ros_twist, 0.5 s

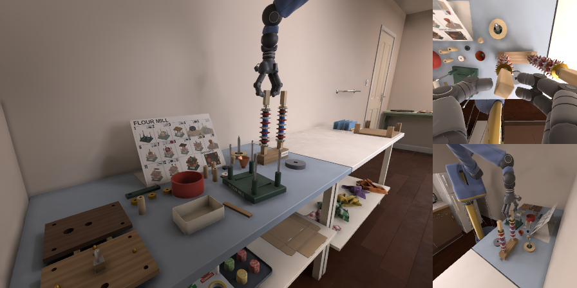R 149 -940 354, -1 1 -100, -92 -39 0, 42, tips 0 -33 158, 15 31 160, -15 31 160. Base. Camera 608 9 376, -19 -95 -25, -98 20 -1

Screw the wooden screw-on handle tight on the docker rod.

twist: {linear: {x: 0.000, y: 0.000, z: -0.001}, angular: {x: 0.00, y: -0.01, z: 0.51}}
gripper: {position: 0.042}
thumb: {thumb_x: 0.000, thumb_y: 0.000, thumb_z: 0.000}
index: {index_x: 0.000, index_y: 0.000, index_z: 0.000}
middle: {middle_x: 0.000, middle_y: 0.000, middle_z: 0.000}
cmd_vel: {linear: {x: 0.000, y: 0.000}, angular: {z: 0.000}}
